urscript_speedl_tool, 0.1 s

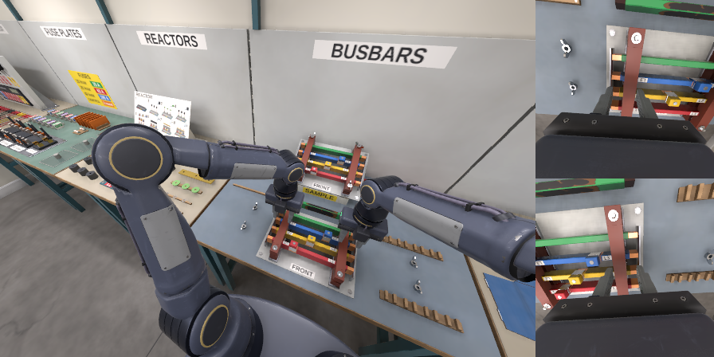R 255 519 266, 0 100 0, 92 0 -39, 42. L 51 519 354, 0 100 0, 92 0 -39, 42. Base. Camera 617, 0 69 72, 100 0 0

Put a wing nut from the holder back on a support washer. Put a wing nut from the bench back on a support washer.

speedl(in_tool([0.055, 0.203, -0.012, 0.00, 0.00, -0.04]), a=5) # right
rq_move(174) # right
speedl(in_tool([0.085, -0.197, -0.014, 0.00, 0.00, 0.00]), a=5) # left
rq_move(174) # left
set_base([0.000, 0.000, 0.00])
